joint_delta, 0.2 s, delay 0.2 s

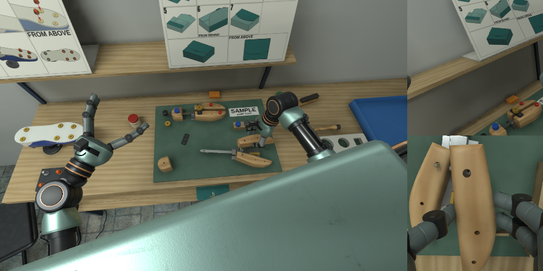R joints -8 28 102 37 -90 15, 391 -335 104, 4 16 -99, 99 -17 2, 33, tips 0 -25 145, 12 23 146, -12 26 146. L joints -21 9 124 92 -40 -5, 467 99 386, 71 -70 10, -65 -70 -31, 126, tips 0 75 145, 12 -74 147, -12 -74 147. Torso joints 879. Base. Camera 113 -22 821, 44 -15 -88, -33 -95 0

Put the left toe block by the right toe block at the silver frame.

R499482488472508490485t500523492i500483495m500480494 L500500500501500500500 B500500500
